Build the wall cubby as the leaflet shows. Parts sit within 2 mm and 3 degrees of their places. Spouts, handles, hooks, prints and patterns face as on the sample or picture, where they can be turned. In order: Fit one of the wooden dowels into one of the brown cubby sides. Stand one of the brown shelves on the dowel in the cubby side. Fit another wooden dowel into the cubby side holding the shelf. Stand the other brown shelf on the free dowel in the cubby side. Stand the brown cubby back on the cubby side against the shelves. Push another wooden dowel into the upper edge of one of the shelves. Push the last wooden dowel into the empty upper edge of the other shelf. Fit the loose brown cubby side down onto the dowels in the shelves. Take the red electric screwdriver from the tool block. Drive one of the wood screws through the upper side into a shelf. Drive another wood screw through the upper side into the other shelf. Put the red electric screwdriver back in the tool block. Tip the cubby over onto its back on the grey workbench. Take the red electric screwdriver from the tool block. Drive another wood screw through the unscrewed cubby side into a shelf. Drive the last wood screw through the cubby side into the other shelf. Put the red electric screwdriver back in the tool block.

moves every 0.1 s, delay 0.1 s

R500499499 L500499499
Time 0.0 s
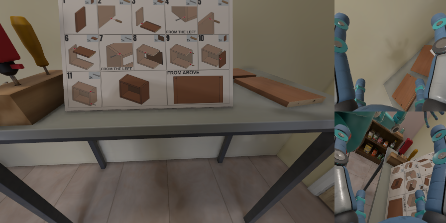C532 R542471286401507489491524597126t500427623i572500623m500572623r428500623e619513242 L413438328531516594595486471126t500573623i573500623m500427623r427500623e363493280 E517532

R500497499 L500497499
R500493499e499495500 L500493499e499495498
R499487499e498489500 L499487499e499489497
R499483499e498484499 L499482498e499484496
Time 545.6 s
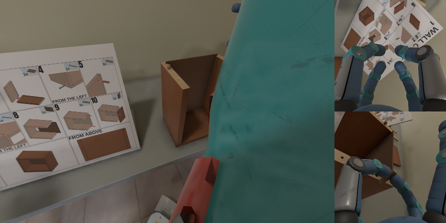C545 R541527335404524483483499598003t500492611i580500620m500509610r411500614e623499280 L406505251490582557401500483023t500518623i518500623m500482623r482500623e396480152 E440545

hold
hold
R498500499e498504500
R495501499e496508499
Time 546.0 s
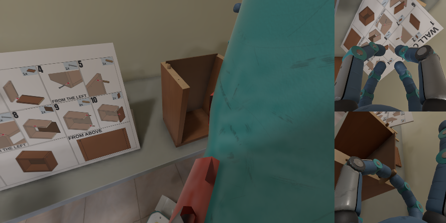C545 R540527335404524483483499598003t500492611i580500620m500509610r411500614e623499280 L406505251490582557401500483023t500518623i518500623m500482623r482500623e396480152 E440545

R494501499e495510498
R494500499499500499500e495511498
R494500499e495511498
R494500499500500500500e495510499
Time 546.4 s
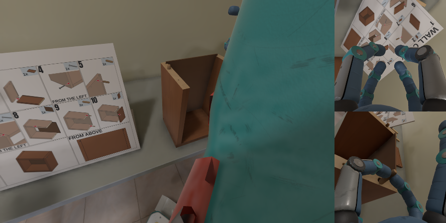C545 R538527335405525483483500598003t500492611i580500620m500509610r411500614e621504279 L406505251490582557401500483023t500518623i518500623m500482623r482500623e396480152 E440545

hold
hold
R500499500
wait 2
R500501500e497505498
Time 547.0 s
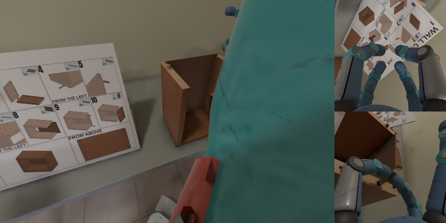C545 R537528335404524483483500598003t500492611i580500620m500509610r411500614e620505279 L406505251490582557401500483023t500518623i518500623m500482623r482500623e396480152 E440545

R500503500e495509497
R500503500e494511497
R501503500e494510497
R501502500e494509497
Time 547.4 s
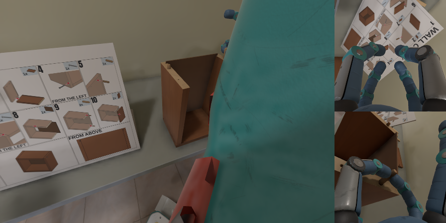C545 R537529335404524483483500598003t500492611i580500620m500509610r411500614e618509278 L406505251490582557401500483023t500518623i518500623m500482623r482500623e396480152 E440545

R502501500e494508497
R503501500e494508497
R502501500e495508497
R501500500e497505499
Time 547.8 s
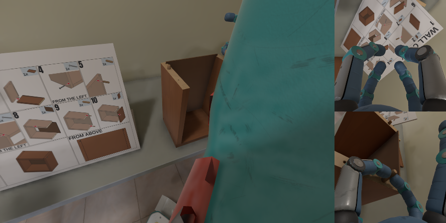C545 R538530335404524483483500598003t500492611i580500620m500509610r411500614e615513276 L406505251490582557401500483023t500518623i518500623m500482623r482500623e396480152 E440545

hold
hold
hold
R500500500
R500501500
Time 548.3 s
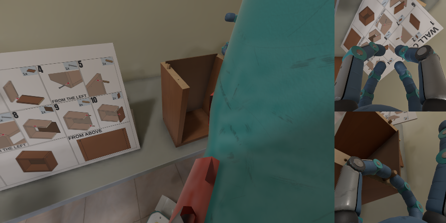C545 R538530335404524483483500598003t500492611i580500620m500509610r411500614e615513276 L406505251490582557401500483023t500518623i518500623m500482623r482500623e396480152 E440545

R500502500
R500503500
R500503500
R500503500
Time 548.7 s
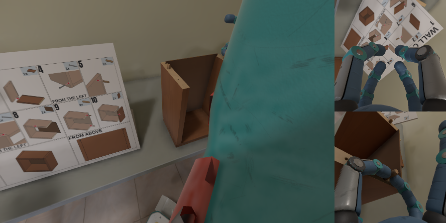C545 R538531335404524483483499598003t500492610i580500620m500509610r411500614e615514276 L406505251490582557401500483023t500518623i518500623m500482623r482500623e396480152 E440545

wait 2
R500501499
hold
Rt500502499m500497498r497500498
R500499500t500501500m500499500r499500499
R500498500t500499500m500501500r501500500
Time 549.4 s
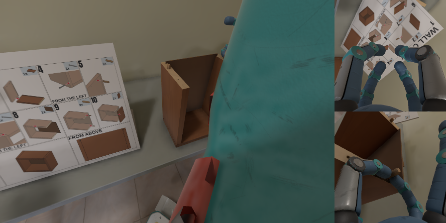C545 R538532335404524483483499598003t500492610i580500620m500509611r410500613e615514276 L406505251490582557401500483023t500518623i518500623m500482623r482500623e396480152 E440545

Rt500497500m500502500
Rt500496500m500504500r501500501
Rt500495500m500505500
Rt500492500i508500495m500508500r497500498
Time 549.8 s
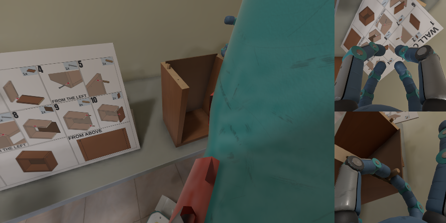C545 R538531335404524483483500598009t500489611i580500620m500511611r411500614e615514276 L406505251490582557401500483023t500518623i518500623m500482623r482500623e396480152 E440545

Ri511500493r495500496
Ri511500493r494500496
R501499500t500498501i509500493m500502501
R505497501i506500495r497500498
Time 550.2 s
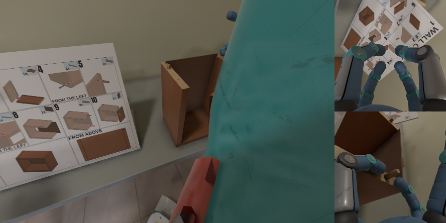C545 R538531335404524483483500598022t500482611i592500612m500518611r405500610e615514276 L406505251490582557401500483023t500518623i518500623m500482623r482500623e396480152 E440545

R510494502
R513491505500500499500e500499501
R513488510500500497500i503500497e499502506
R507482519501500493500i503500497e504496519
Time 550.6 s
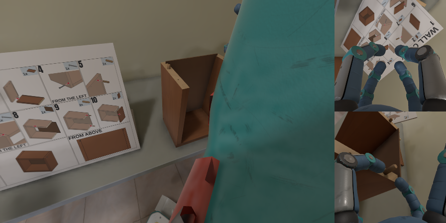C545 R543528337405526483483500598023t500482611i593500611m500518611r404500609e615513277 L406505251490582557401500483023t500518623i518500623m500482623r482500623e396480152 E440545

R502477528502500489500e506492531
R500474532503500488500e505491538
R500474531502500488500e506486539
R500477527502500490500e506482534
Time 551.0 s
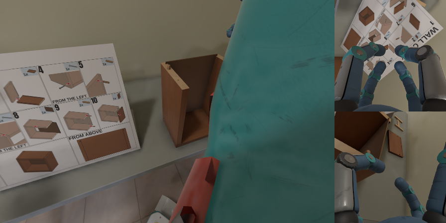C545 R543520348410541484482500598023t500482611i593500612m500518611r404500609e618508292 L406505251490582557401500483023t500518623i518500623m500482623r482500623e396480152 E440545

R500481521502500492500
R501489512501501495500
hold
hold
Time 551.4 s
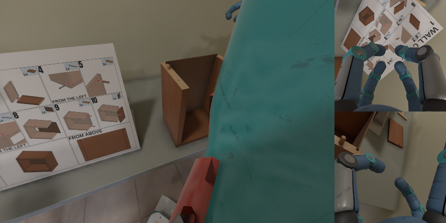C545 R543514356415550485483500599023t500482611i593500612m500518611r404500609e619503300 L406505251490582557401500483023t500518623i518500623m500482623r482500623e396480152 E440545

hold
hold
B500500496
B500500490
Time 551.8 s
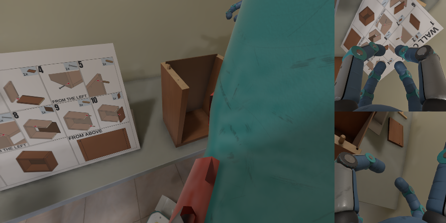C545 R543514356415550485483500599023t500482611i593500612m500518611r404500609e619503299 L406505251490582557401500483023t500518623i518500623m500482623r482500623e396480152 E440545

B500500481
B501500472
L502498500 B501499465
B501498458
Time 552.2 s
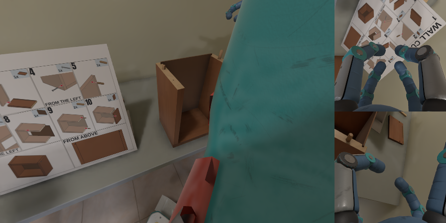C545 R543514356415550485483499599023t500482611i593500612m500518611r404500609e620503298 L406505251490582557401500483023t500518623i518500623m500482623r482500623e395480154 E440545

R500499500 B501498452
L500499500 B502497445
B502496440
B501496435
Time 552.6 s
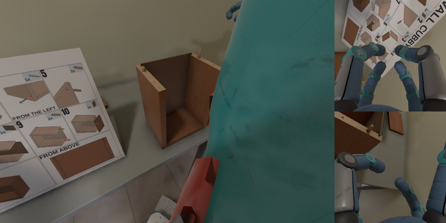C545 R543514356415550485483500599023t500482611i593500612m500518611r404500609e619503299 L406505251490582557401500483023t500518623i518500623m500482623r482500623e396480153 E440545

L500499501 B501495431
R502499499 B502493427
B502492425
B501492423
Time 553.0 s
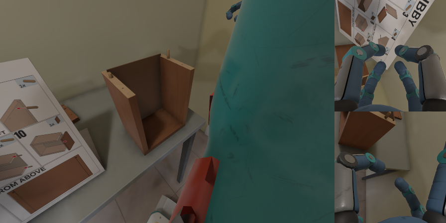C545 R544514356415550485483500599023t500482611i593500612m500518611r404500609e619503299 L406505251490582557401500483023t500518623i518500623m500482623r482500623e396480153 E440545

B500491421
L501499499 B500488422
B500486422
B499486420
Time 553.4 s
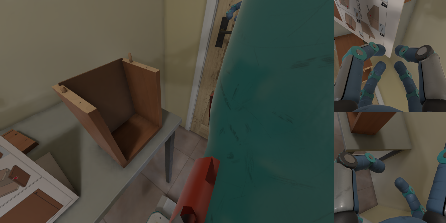C545 R544514356415550485483499599023t500482611i593500612m500518611r404500609e621503296 L406505251490582557401500483023t500518623i518500623m500482623r482500623e393480157 E440545

B499485420
B499482421
R500499501 B500480421
B501480423
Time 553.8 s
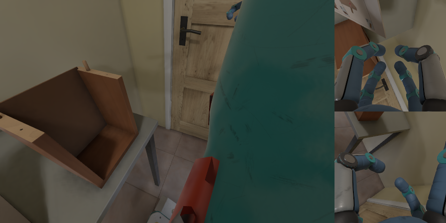C545 R544514356415550485483500599023t500482611i593500612m500518611r404500609e619503299 L406505251490582556401500483023t500518623i518500623m500482623r482500623e396480153 E440545

B502478426
B503476435
B504475439
B505475442
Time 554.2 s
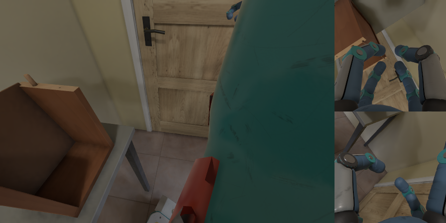C545 R544514356415550485483500599023t500482611i593500612m500518611r404500609e619503299 L406505251490582557401500483023t500518623i518500623m500482623r482500623e396480153 E440545

B505474449
R499499500 B505473458
B505473463
B505472469
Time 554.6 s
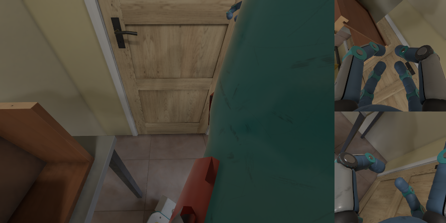C545 R544514356415550485483500599023t500482611i593500612m500518611r404500609e620503298 L406505251490582557401500483023t500518623i518500623m500482623r482500623e395480155 E440545

L500499499 B504471476
R499499500 B503471483
B503470487
hold
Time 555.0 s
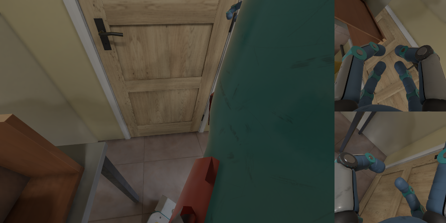C545 R543514356415550485483500599023t500482611i593500612m500518611r404500609e620503299 L406506251490582556401500483023t500518623i518500623m500482623r482500623e396480153 E440545

hold
hold
B500500500
E510499
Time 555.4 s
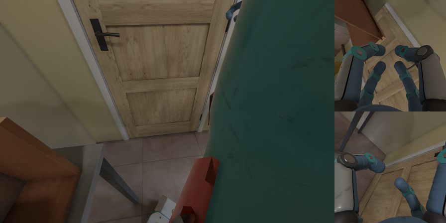C545 R543514356415550485483500599023t500482611i593500612m500518611r404500609e619503299 L406505251490582557401500483023t500518623i518500623m500482623r482500623e396480152 E440545

E529497
E555494
E583491
R500499500 E609489
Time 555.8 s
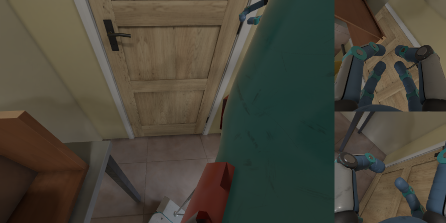C544 R561514348413550498497500600023t500482611i593500612m500518611r404500609e628504282 L410506264498582557400500497023t500518623i518500623m500482623r482500623e386481168 E449544

R501499499 L501499500 E632486
E650485
E663483
E671482
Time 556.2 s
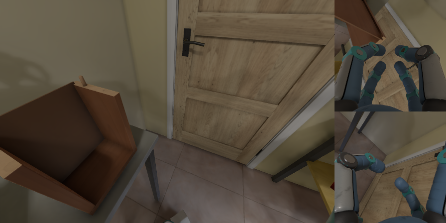C540 R614516296426550545552500586023t500482611i593500612m500518611r404500609e634505204 L441507307530582549415500552023t500518623i518500623m500482623r482500623e369482240 E481541

E672482
E668483
E658484
E643485
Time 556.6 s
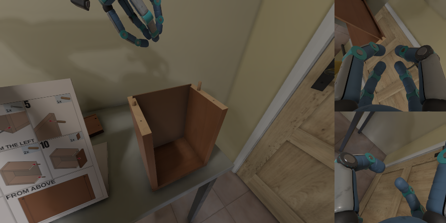C536 R628517201476550583596500528023t500482611i593500612m500518611r404500609e580506119 L508508326555582516472500596023t500518623i518500623m500482623r482500623e409483325 E524536

E623487
E598490
E570493
E540496
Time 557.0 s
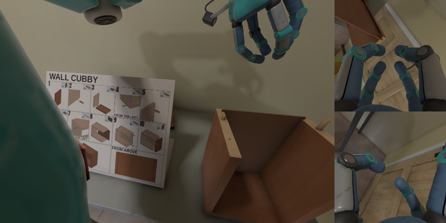C533 R593518138523550583596500473023t500482611i593500612m500518611r404500609e509507093 L557509307555582485527500596023t500518623i518500623m500482623r482500623e473484358 E556533

hold
hold
hold
hold
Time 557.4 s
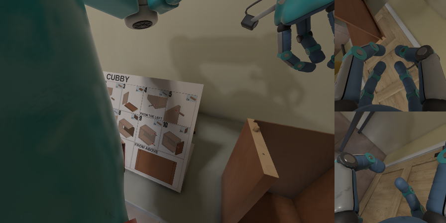C532 R587518132529550582594500467023t500482611i593500612m500518611r404500609e500507093 L562510303554582481533500594023t500518623i518500623m500482623r482500623e481484359 E559533

hold
hold
E498500
E483499
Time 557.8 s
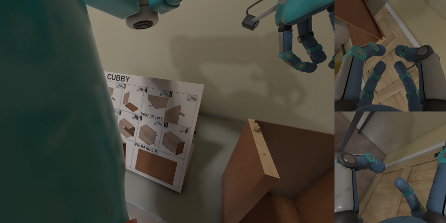C532 R587518132529550582594500467023t500482611i593500612m500518611r404500609e500507093 L562510303554582481533500594023t500518623i518500623m500482623r482500623e481484359 E560533

E454499
E420498
E391497
E377496
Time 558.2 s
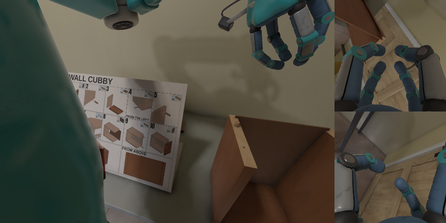C532 R610518160505550586600500495023t500482611i593500612m500518611r404500609e538507098 L539510317557582497506500600023t500518623i518500623m500482623r482500623e446485349 E543532

E380496
E399497
E432498
hold
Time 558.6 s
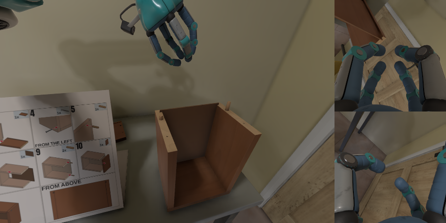C531 R630519216466550580592500539023t500482611i593500612m500518611r404500609e593508129 L497510326553582523461500592023t500518623i518500623m500482623r482500623e399485313 E517531

R500499500
hold
hold
hold
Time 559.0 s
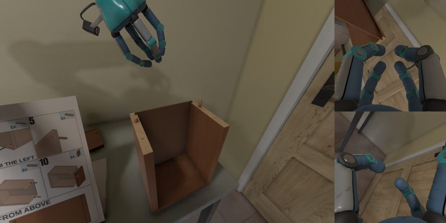C531 R631519223462550578590500544023t500482611i593500612m500518611r404500609e598508134 L492510326552582525456500590023t500518623i518500623m500482623r482500623e395485308 E514531

hold
L506502498498500504500t500498500i498500500m500501500r502500500
L514505497496500508500t500494500i494500500m500504500r506500500
L523508496495500511500
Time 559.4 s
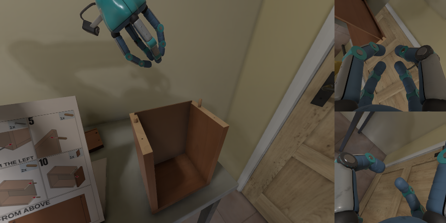C531 R631519223462550578590500544023t500482611i593500612m500518611r404500609e598508134 L495511325547585523456500590020t500516623i517500624m500482623r483500624e400484310 E514531

L527510496494500513500t500494500i494500500m500505500r506500500
L528511495493500514500t500494499i494500499m500505500r506500499
L528511494493500514500t500495500i494500500m500505500r506500500
L529512494493500515500t500495500i494500500m500505500r506500500
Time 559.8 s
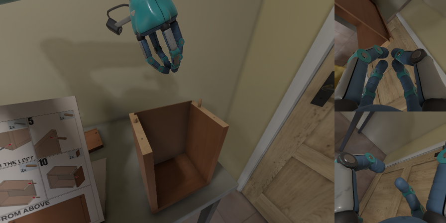C531 R631519223462550578590500544023t500482611i593500612m500518611r404500609e598508134 L506517323528595514456500590008t500509623i510500623m500488623r490500623e420482316 E514531

L529512495493500515500t500495500i495500500m500505500r505500500
L528511496493500514500t500495500i494500499m500505500r506500499
L525510496494500513500m500506500
L520508496495500510500m500506499
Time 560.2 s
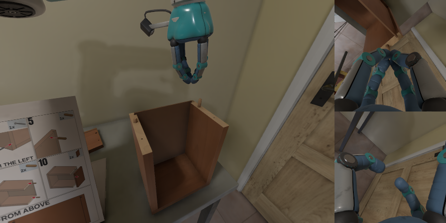C531 R631519223462550578590500544023t500482611i593500612m500518611r404500609e598508134 L516522321509599504457500590003t500507625i508500625m500491624r492500625e442479316 E514531

L515506496496500507500t500493496i491500495m500507496r510500495
L507503498i491500495r509500495
L502500499500500501500r509500495
Lt500493496i490500495m500507496r510500495
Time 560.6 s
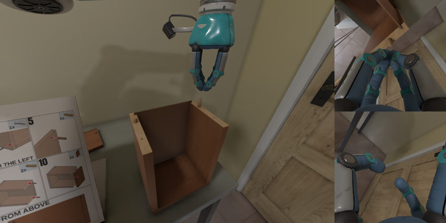C531 R631519223462550578590500544023t500482611i593500612m500518611r404500609e598508134 L521524320500600500457500590000t500506624i507500624m500492624r493500625e450479314 E514531

Lt500493497
L500499500i491500496m500507497r509500496
L499504500
L498509500
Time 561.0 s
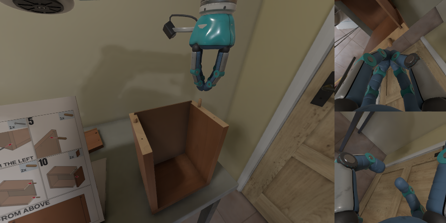C531 R631519223462550578590500544023t500482611i593500612m500518611r404500609e598508134 L521525320500600500457500590000t500506625i507500625m500492624r493500625e450479314 E514531

L497511500t500494496i492500495
L498510500i492500496r508500496
L499506500r508500495
hold
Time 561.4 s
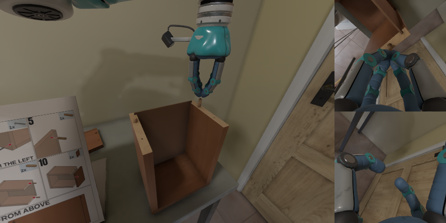C531 R631519223462550578590500544023t500482611i593500612m500518611r404500609e598508134 L520529320500600500457500590000t500506624i507500625m500493624r493500625e449482314 E514531

hold
L499502499
L499505500
L500507500
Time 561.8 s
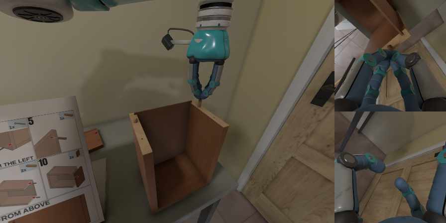C531 R631519223462550578590500544023t500482611i593500612m500518611r404500609e598508134 L520531320500600500457500590000t500506624i507500625m500493624r493500624e448483314 E514531

L500506500
L500507499t500493496i490500494m500510494r511500494
L500509499i489500493m500509495
L500510500t500492496r511500494
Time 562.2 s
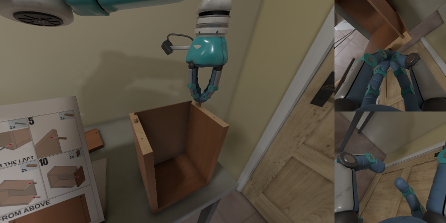C531 R631519223462550578590500544023t500482611i593500612m500518611r404500609e598508134 L520533320500600500457500590000t500505624i507500624m500494623r494500624e448484314 E514531

L500510500499500501500i488500494
L500508499r511500494
hold
Lt500491496i487500493r511500495
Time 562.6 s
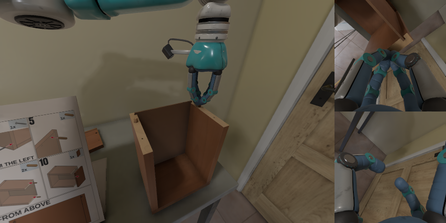C531 R631519223462550578590500544023t500482611i593500612m500518611r404500609e598508134 L521534320500600500457500590000t500505624i506500624m500495623r495500623e449485314 E514531

Li489500494r512500494
Li488500494
L500507499
L500510499i487500493m500509495
